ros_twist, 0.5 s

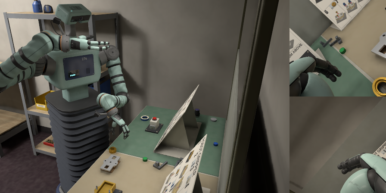R 492 -93 1445, -10 99 5, 97 10 -22, 81, tips 13 -10 103, 18 89 104, 3 90 105. L 428 27 925, 4 -7 -100, -92 -40 -1, 59, tips 13 -3 105, 20 -75 105, 5 -75 105. Base. Camera 1325 -565 1589, -70 60 -38, 65 76 0

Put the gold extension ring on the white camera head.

right_twist: {linear: {x: 0.000, y: -0.001, z: 0.000}, angular: {x: 0.00, y: 0.00, z: 0.00}}
right_gripper: {position: 0.081}
right_thumb: {thumb_x: 0.000, thumb_y: 0.000, thumb_z: 0.000}
right_index: {index_x: 0.000, index_y: 0.000, index_z: 0.000}
right_middle: {middle_x: 0.000, middle_y: 0.000, middle_z: 0.000}
left_twist: {linear: {x: 0.017, y: -0.097, z: -0.061}, angular: {x: 0.14, y: 0.04, z: -0.18}}
left_gripper: {position: 0.059}
left_thumb: {thumb_x: 0.000, thumb_y: 0.000, thumb_z: 0.000}
left_index: {index_x: 0.000, index_y: 0.000, index_z: 0.000}
left_middle: {middle_x: 0.000, middle_y: 0.000, middle_z: 0.000}
cmd_vel: {linear: {x: 0.000, y: 0.000}, angular: {z: 0.000}}
